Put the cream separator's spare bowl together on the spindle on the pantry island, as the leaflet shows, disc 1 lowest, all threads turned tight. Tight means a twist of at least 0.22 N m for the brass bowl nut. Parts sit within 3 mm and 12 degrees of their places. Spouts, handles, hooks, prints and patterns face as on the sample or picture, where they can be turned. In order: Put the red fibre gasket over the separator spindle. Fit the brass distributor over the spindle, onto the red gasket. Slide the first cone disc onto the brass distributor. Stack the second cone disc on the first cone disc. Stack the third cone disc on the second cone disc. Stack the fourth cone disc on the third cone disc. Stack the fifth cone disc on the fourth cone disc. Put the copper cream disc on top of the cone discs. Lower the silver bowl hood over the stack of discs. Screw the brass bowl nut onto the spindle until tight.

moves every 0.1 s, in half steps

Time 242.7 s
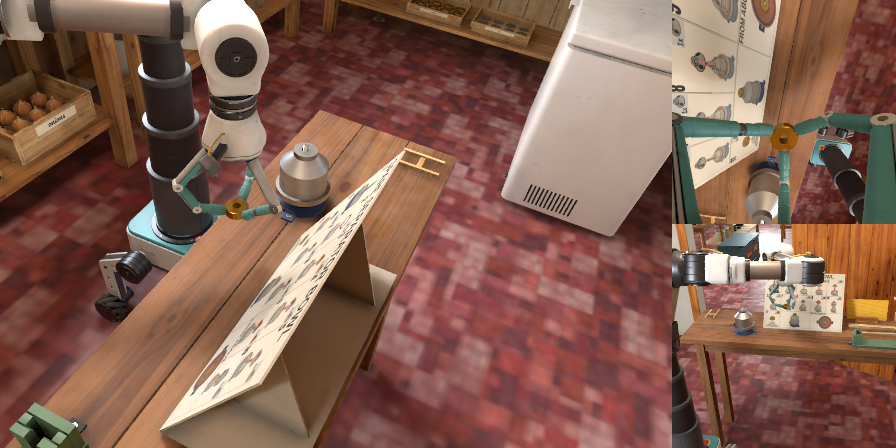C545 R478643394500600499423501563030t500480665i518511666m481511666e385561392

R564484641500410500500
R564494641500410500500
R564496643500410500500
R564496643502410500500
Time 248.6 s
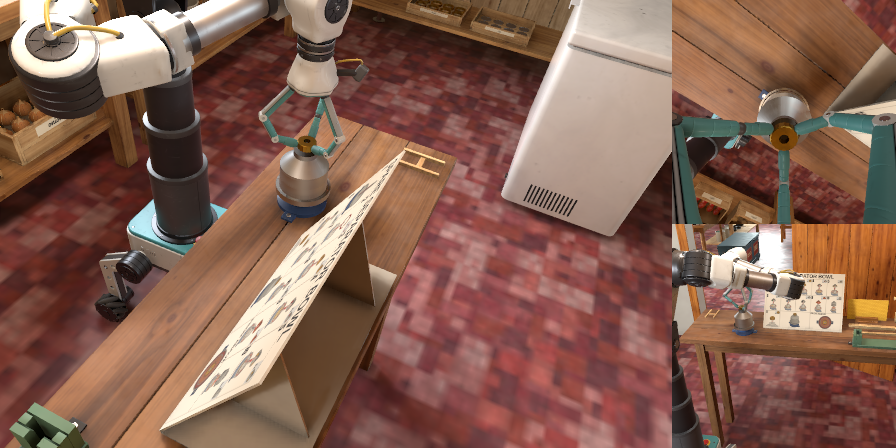C545 R501648443500600500468500405033t500478666i519512667m480512666e422588400

R498498502500444500500t500498500i502501500m499501500e497484492
R498498502500404500500t500497500i502501500m498501500
R498498502500374500500t500496500i503501500m497502500
R499496504500364500500m498501500
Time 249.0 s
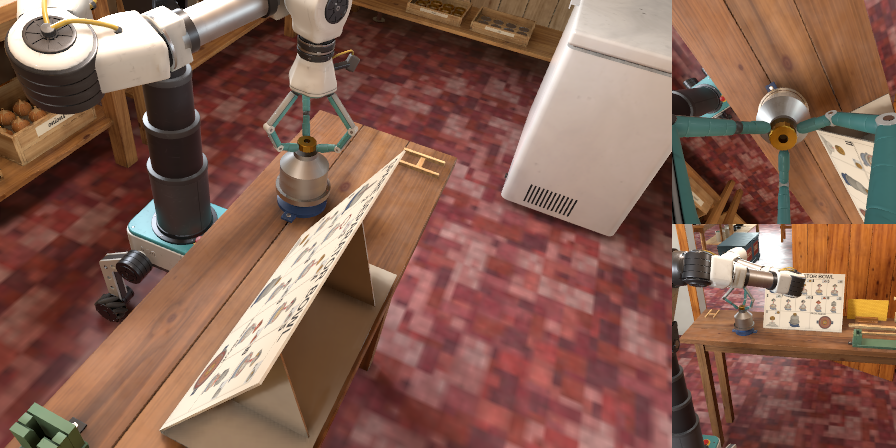C545 R501648443500600500521500402040t500473666i522513667m477513666e422586399

R499498504500360500500i502501500
R499496504500360500500t500499501i502501501m499500501
R498498502500360500500e497478492
R498498502500360500500m499501501
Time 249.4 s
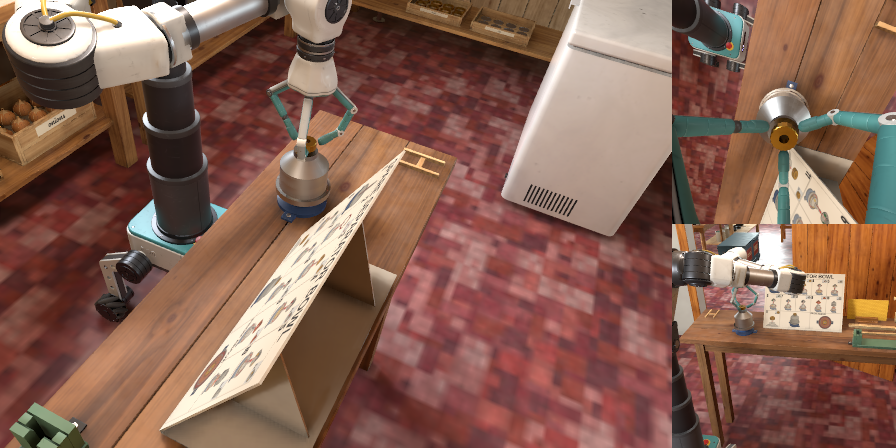C545 R501648443500600500586500448043t500472667i524514668m476514667e422584398

R500498502500360500500
R498498502500360500500
R498498502500360500500
R498496502500360500500
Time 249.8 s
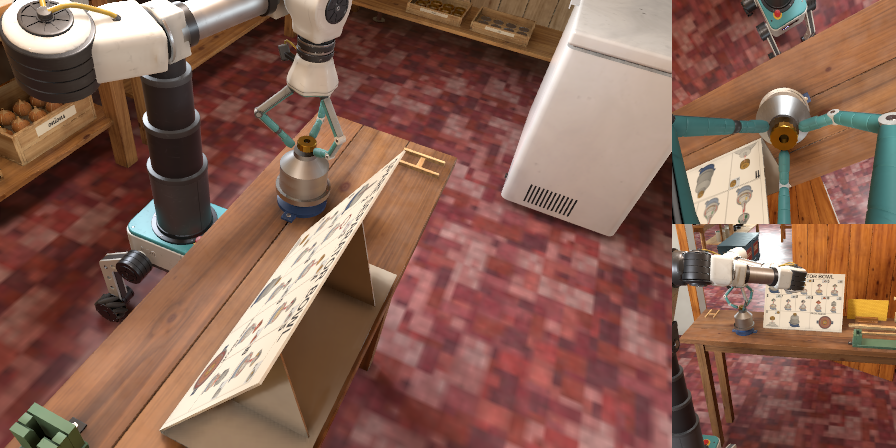C545 R501648443500600500596500527044t500472667i524514668m476514667e422581397

R499496504500360500500e499482494
R499498504500360500500
R501498504500358500500
R500498502500358500500
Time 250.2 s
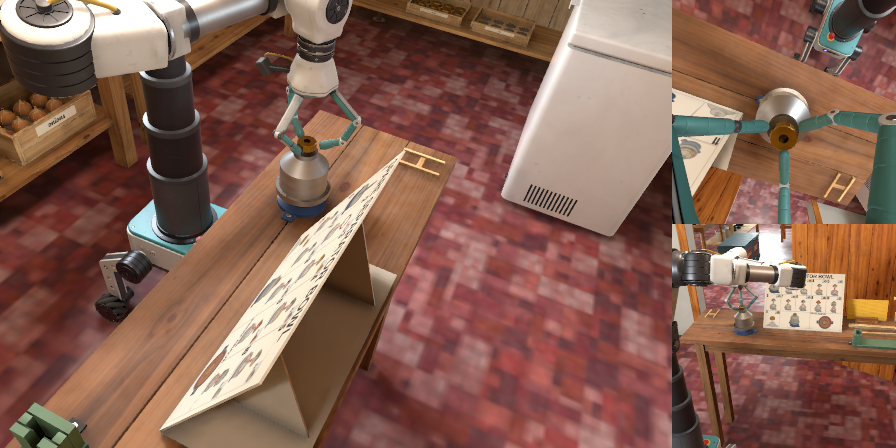C545 R501648443500600500546500589044t500472667i524514668m476514667e422578397

R500496502500360500500
R498498502500360500500e497482494
R498498502500360500500
R498498502500360498500
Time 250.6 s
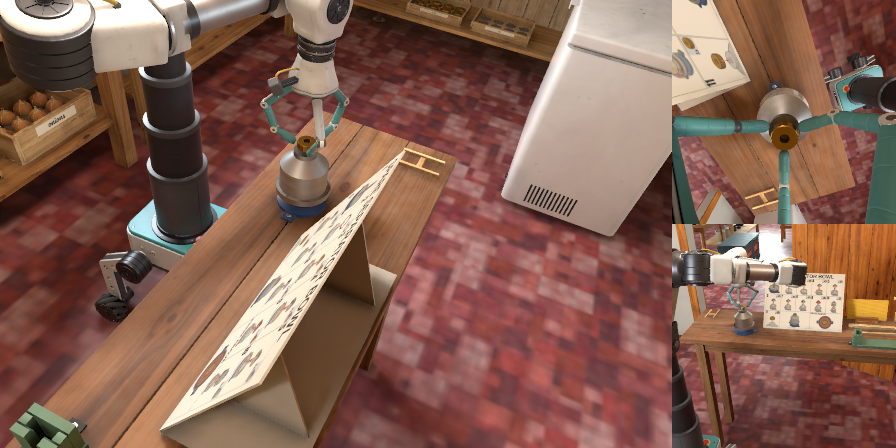C545 R501648443500600500477500597044t500472667i524514668m476514667e423576396

R499498504500360498500
R499498504500360498500
R498496502500360500500
R498496502500360500500
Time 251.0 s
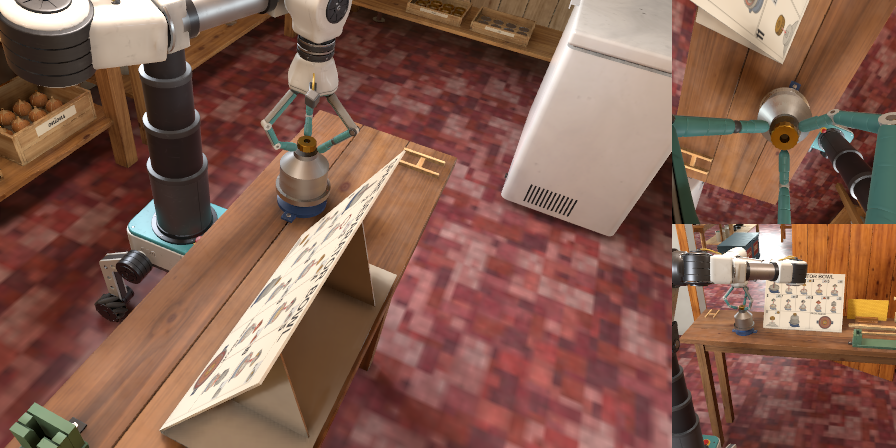C545 R501648443500600500409500540044t500472667i524514668m476514667e423574396

R498498502500360500500e497482496
R498498502500366500500
R498498502500404500500
R498498502500448500500
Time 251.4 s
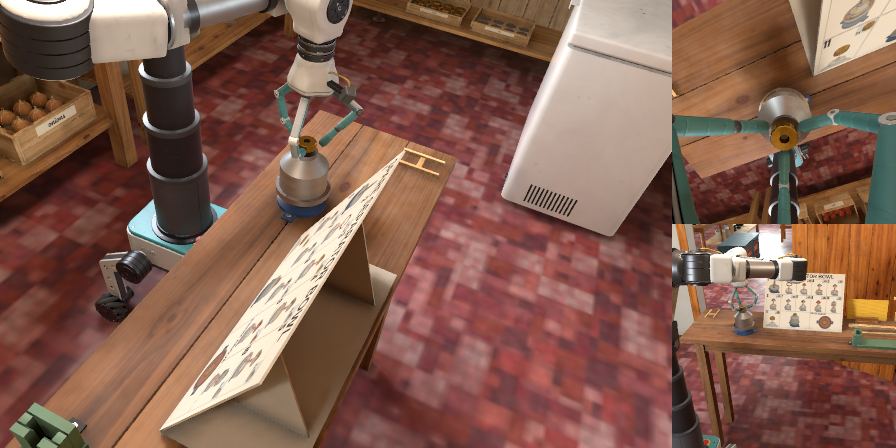C545 R501648443500600500404500473044t500472667i524514668m476514667e423572396

hold
hold
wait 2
Rt500505500i495497500m505497500
Rt500511500i490494500m510494500
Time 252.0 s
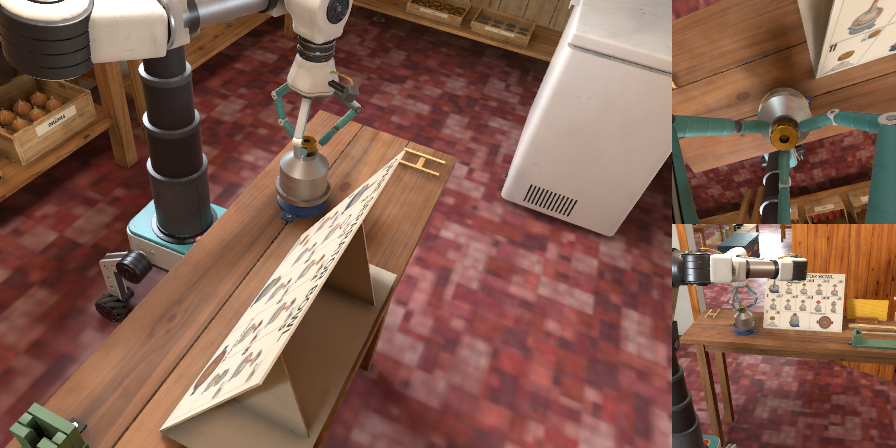C545 R501648443500600500405500469041t500473667i523513668m477514667e423572396

Rt500511500i490494500m510494500
Rt500502498i496498497m503498497
Rt500506494i491495493m509495493
Rt500511492i485491490m515492490
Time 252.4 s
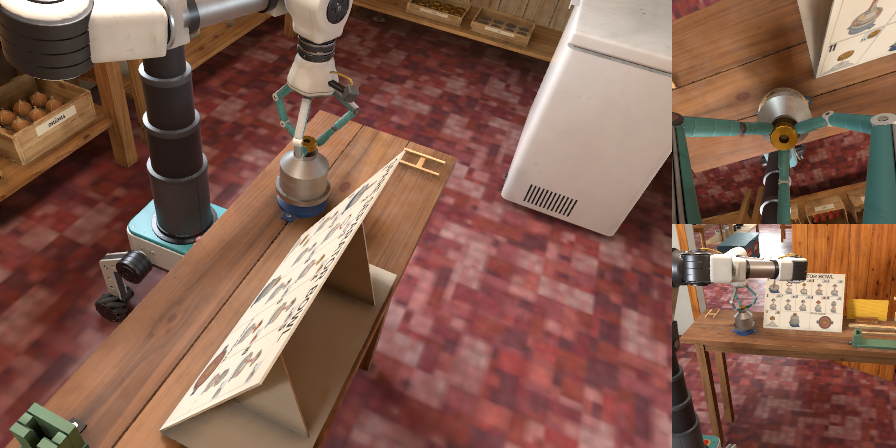C545 R501648443500600500405500469032t500478667i519511667m480511667e423572396

R499496504498524498500i486492492
R499496504498568498500
R499496504500610500500
R498496502500634500500m513491493
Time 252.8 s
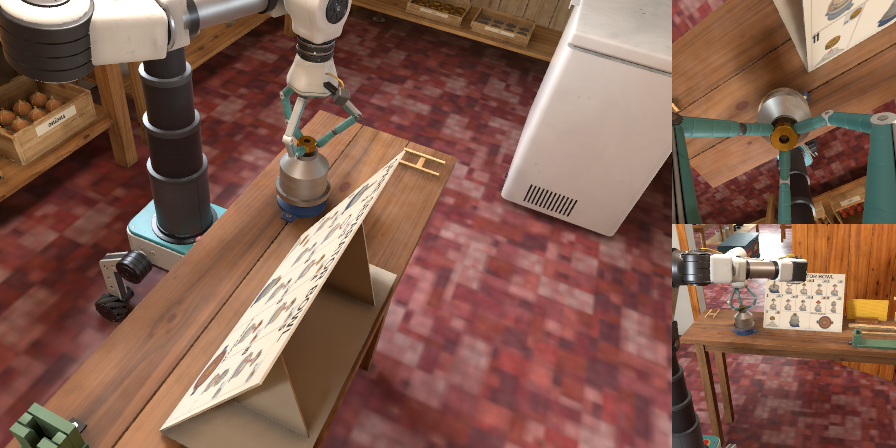C545 R501649443500600500400500499030t500479666i519510667m482512666e423573396

R500496502500640500500
R500496502500642500500e494506499
R500496502500642500500
R500496502500644500500
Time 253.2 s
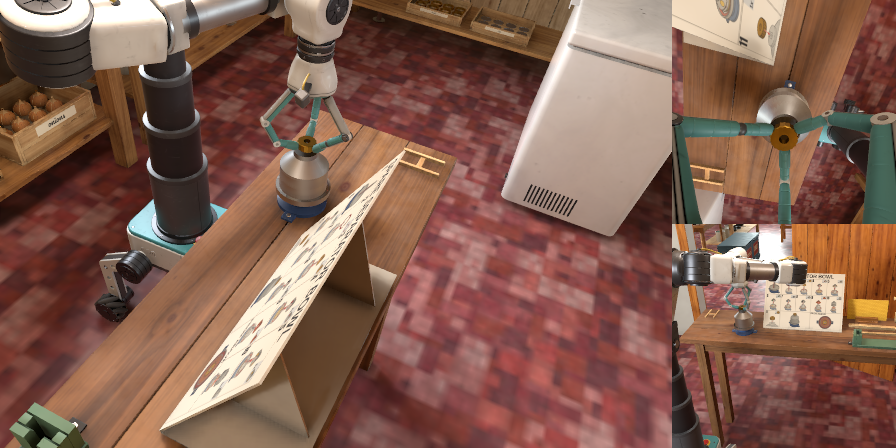C545 R501649443500600500431500572030t500479666i519510667m482512666e423575396

R500496502498644500500
R498496502498644500500
R499496504498642500500i485494492
R501496504500642500500
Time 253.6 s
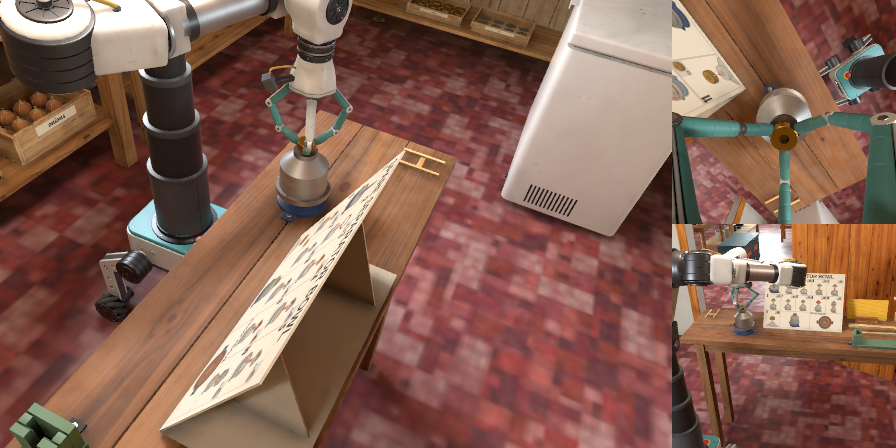C545 R501649443500600500507500600030t500479666i519510667m482512666e423577397

R501496504500642500500e494508501
R500496502500642500500
R498496502498642500500
R498496502498644500500
